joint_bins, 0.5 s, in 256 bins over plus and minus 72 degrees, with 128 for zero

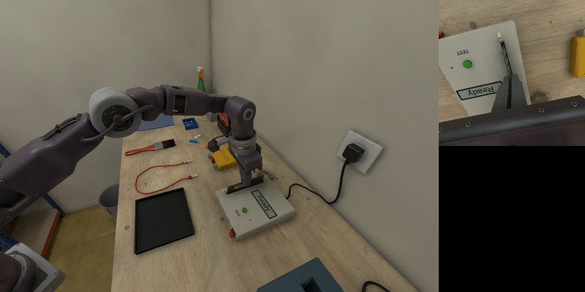R joints 30 59 -5 47 3 65 11, 575 -352 75, 11 -11 -99, 70 72 0, 3. Camera 190 -425 501, 74 32 -60, 40 -92 0

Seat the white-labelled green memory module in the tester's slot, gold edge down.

128 128 128 128 128 128 128 33
